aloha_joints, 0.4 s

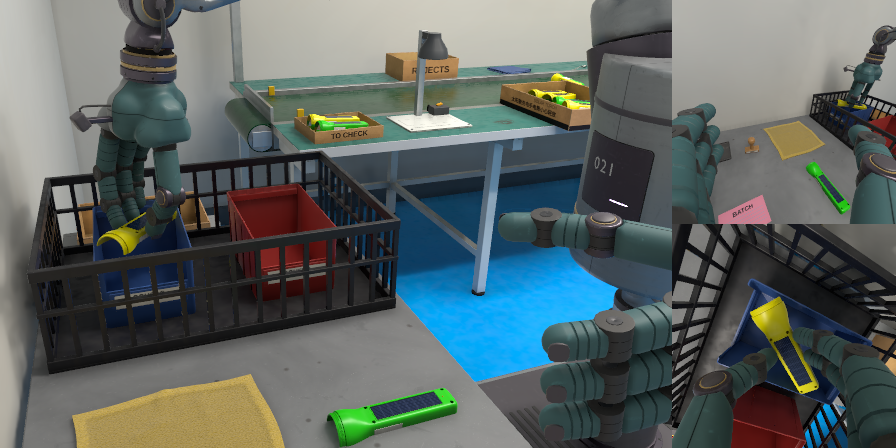R joints 5 83 23 26 132 -69 -104, 991 -175 898, 12 -3 -99, 45 -89 8, 41, tips 0 -25 234, 37 26 236, 0 44 236, -37 86 235. L joints 51 44 -3 113 -83 -72 100, 686 459 1045, 89 -44 -13, -44 -90 6, 202, tips 0 120 232, 37 -117 234, 0 -117 234, -37 -117 234. Torso joints 177. Camera 1023 835 1318, -32 -85 -41, -94 34 1
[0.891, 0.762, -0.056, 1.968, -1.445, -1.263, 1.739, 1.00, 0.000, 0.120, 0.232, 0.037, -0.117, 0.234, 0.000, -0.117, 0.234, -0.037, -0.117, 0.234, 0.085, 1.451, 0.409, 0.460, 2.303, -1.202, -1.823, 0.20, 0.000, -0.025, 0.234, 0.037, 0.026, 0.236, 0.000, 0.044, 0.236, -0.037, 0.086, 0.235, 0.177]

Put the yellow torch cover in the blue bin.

[0.888, 0.751, -0.056, 1.974, -1.444, -1.258, 1.743, 1.00, 0.000, 0.120, 0.232, 0.037, -0.117, 0.234, 0.000, -0.117, 0.234, -0.037, -0.117, 0.234, 0.082, 1.444, 0.399, 0.463, 2.316, -1.204, -1.825, 0.13, 0.000, -0.004, 0.226, 0.036, 0.013, 0.232, -0.001, 0.028, 0.233, -0.037, 0.086, 0.235, 0.134]
